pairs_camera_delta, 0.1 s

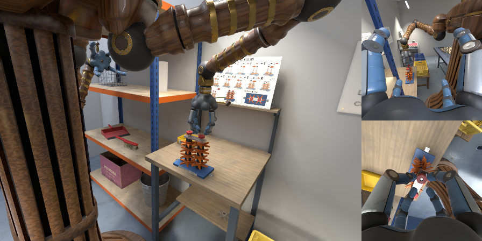R 105 46 819, -4 96 28, -87 10 -48, 44, tips 0 -32 179, 32 0 179, 0 32 178, -31 0 179. L -404 -344 941, 73 17 -66, -50 -52 -69, 195, tips 0 110 179, 110 0 179, 0 -110 179, -110 0 179. Base. Camera 495, 4 -96 -28

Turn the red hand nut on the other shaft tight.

R: position x=+0 y=+0 z=+0 rotation rx=+0.8 ry=-22.1 rz=-6.4 grip=+1 thumb thumb_x=+0 thumb_y=+0 thumb_z=+0 index index_x=-1 index_y=+0 index_z=+0 middle middle_x=+0 middle_y=+0 middle_z=+0 ring ring_x=-1 ring_y=+0 ring_z=+0 | L: position x=+0 y=+0 z=+0 | base forward=+0 left=+0 turn_left=+0.0
